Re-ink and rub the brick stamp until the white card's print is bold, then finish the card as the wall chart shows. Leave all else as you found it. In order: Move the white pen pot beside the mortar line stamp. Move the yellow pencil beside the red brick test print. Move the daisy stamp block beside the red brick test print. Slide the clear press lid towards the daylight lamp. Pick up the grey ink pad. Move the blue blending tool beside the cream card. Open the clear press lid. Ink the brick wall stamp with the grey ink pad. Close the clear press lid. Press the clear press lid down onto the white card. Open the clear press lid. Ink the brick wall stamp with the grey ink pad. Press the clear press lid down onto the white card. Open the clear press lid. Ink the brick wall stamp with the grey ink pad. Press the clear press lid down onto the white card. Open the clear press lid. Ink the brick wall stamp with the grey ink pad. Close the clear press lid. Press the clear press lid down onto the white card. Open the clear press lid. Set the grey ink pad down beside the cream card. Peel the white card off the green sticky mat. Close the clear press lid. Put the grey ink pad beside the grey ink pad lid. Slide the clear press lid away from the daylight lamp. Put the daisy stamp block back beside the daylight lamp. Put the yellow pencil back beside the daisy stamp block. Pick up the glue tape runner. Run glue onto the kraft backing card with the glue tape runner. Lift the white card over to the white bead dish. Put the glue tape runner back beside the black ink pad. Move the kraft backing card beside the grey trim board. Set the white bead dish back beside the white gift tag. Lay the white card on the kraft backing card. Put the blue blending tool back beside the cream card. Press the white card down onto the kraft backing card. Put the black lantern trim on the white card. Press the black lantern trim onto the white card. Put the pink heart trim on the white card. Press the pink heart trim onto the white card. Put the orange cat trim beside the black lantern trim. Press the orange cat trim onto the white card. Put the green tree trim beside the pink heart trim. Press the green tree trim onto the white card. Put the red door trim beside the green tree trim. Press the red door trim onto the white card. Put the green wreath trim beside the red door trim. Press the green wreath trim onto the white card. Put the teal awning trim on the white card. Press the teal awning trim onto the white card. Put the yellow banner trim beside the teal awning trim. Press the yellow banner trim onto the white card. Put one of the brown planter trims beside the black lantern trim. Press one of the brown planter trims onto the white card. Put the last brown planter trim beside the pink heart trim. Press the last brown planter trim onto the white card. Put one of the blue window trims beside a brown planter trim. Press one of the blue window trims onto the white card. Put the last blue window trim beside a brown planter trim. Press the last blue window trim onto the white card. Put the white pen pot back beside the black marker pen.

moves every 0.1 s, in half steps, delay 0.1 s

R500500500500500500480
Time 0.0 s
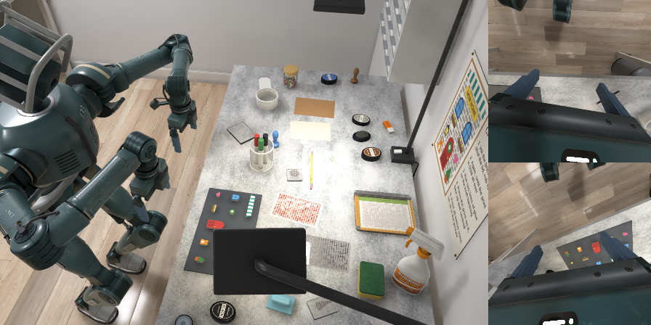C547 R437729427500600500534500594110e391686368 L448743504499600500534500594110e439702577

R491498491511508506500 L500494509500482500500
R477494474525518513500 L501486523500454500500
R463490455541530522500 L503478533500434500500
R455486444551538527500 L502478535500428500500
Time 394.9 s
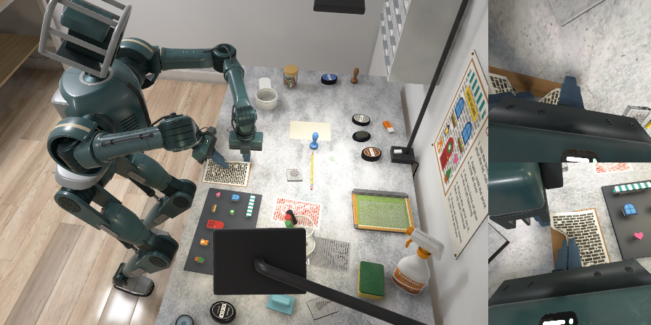C547 R482768497569570483486490401000e455684447 L498772505501600505599500490000e479711575

R500512500519500499500 L503486495495508502500
R497504501515498497500 L496478482490504502500
R497504501513498498500 L492484464491500500500
R498506499510500498500 L491496452
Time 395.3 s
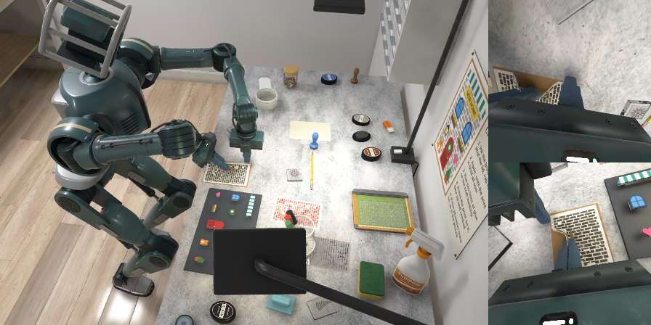C547 R482770497571570492487502401000e455686442 L498769503500600501599500485000e479710574

R501508498 L494512460
R500510500502500501500 L497520480
R500512500 L501520494
R500514500 L501514498
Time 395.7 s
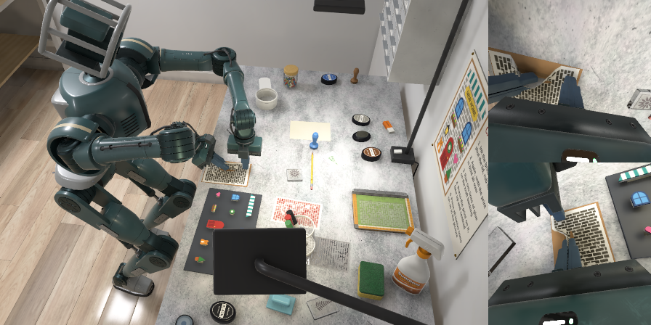C547 R482770497571570494487505401000e455686440 L497772496500600500599500486000e479712569

L500512500
L500514500
hold
hold
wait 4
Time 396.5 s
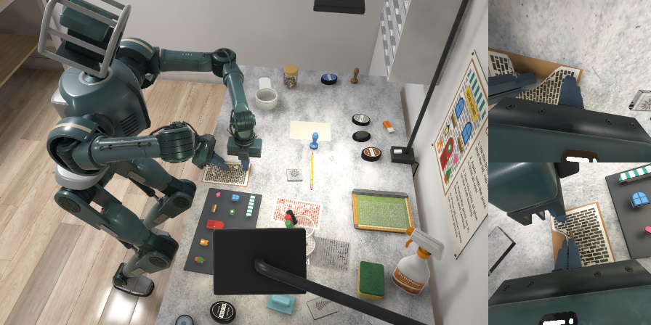C547 R482770497571570494487505401000e455686440 L497772496501600500599499486000e479712569

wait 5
L500508500
L502500501
L510490510
L520480522
R500510500 L531474532
R500508500497500501500 L535476537
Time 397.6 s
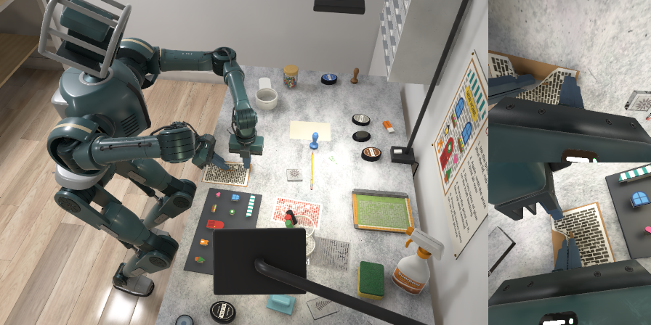C547 R482770497571570494487505401000e455686440 L500769499500600500599500486000e479710572

R500504500495500502500 L532480533
R500502500492500502500 L524484527
R500498500 L513490514
R500494500497500501500 L506496506
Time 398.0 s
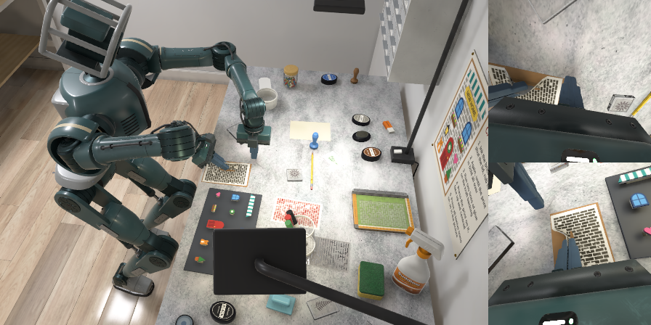C547 R482770497570570491487501401000e455686442 L505765506500600499599500486000e479708576

R500490500
R500490500
L500502500
hold
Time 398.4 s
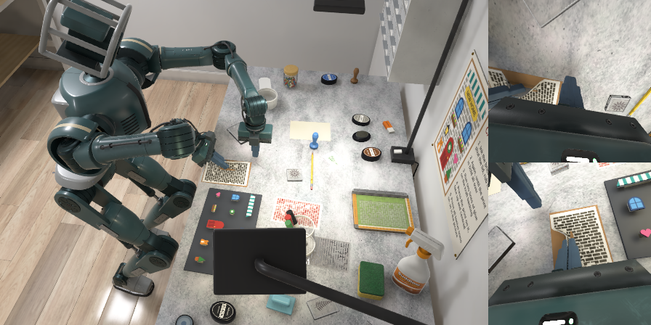C547 R482768497570571491487501401000e455684442 L506765506500600500599500486000e479708576

hold
hold
hold
R500506500 L512480511
R500508500 L527456526
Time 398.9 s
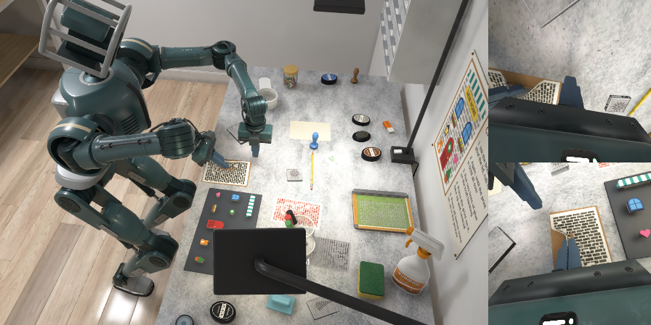C547 R482768497570571491487501401000e455685442 L507764507500600500599500486000e479708576

R500508500503500499500 L547438536
R500504500504500500512 L558436540502504501540
L561450535506526494540
R500502500500500500524 L558470524509550487540
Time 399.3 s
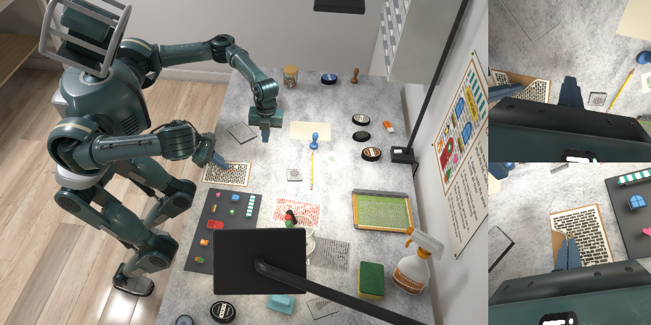C547 R482769497570571492487502401009e455685441 L518752514502600501598499479007e479702578

R502502505 L560486518511562483536
R503500511500500500518 L565490514511564483500
R501500514 L566494512513564484500
R501500514500500500511 L567494511514566482500
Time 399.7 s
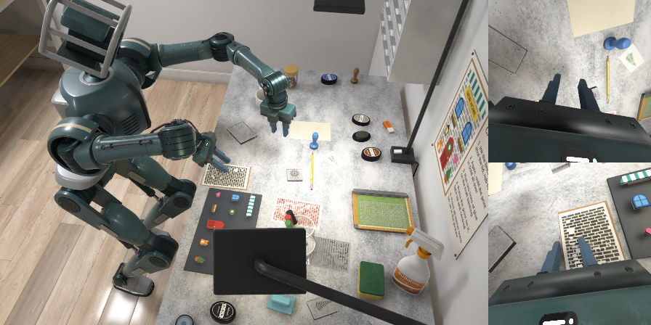C547 R482769499570571492487502401036e455686443 L531749518514599505578492437043e479700575

R503500515 L567494511512566482500
R503500515 L567494511511566483500
R501500512 L567494511511564483500
R501496507 L565494510512564482500
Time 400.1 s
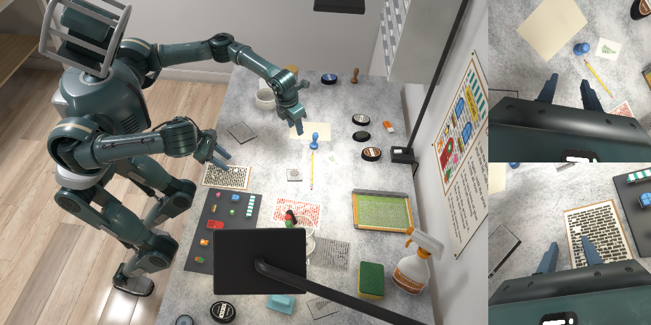C547 R482769502570571492487502401044e456686446 L545748520528596503539492408043e479699573

R502476505 L565496510512564482500
R500456500501500503500 L565496510511564483500
R499458488504500522500 L558494506510558485500
R498470478505500546500 L546496504508546489500
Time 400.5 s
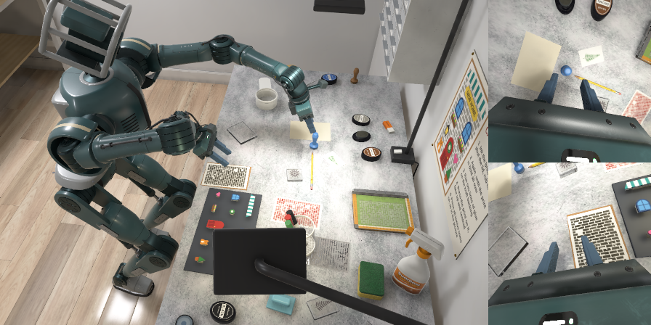C547 R482763501566575492487502401044e454682442 L558747522539592496494498400043e479700572

R497482471508500566500 L527498501504526493500
R494488469511500578500 L509500500502510496500
R491490470511500578500
R490490472510498571500
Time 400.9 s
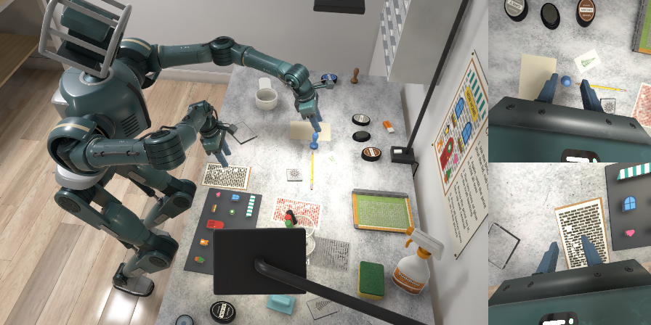C547 R481759495520598497486500401044e450682427 L562746522541591493482500402043e479701571

R491494482508498545500
R495498493504498518500
hold
hold
